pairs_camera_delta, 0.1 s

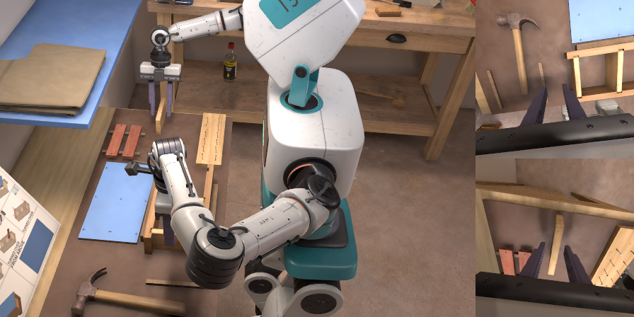R -262 -159 1770, -6 89 44, 100 7 0, 43. L -161 181 1253, -7 75 66, 5 -66 75, 36. Base. Camera 1974, 6 -75 -66

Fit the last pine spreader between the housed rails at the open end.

R: position x=+0 y=+0 z=+0 grip=-40 | L: position x=+0 y=+0 z=+0 rotation rx=+0.1 ry=-0.1 rz=+0.1 | base forward=+0 left=+0 turn_left=+0.0
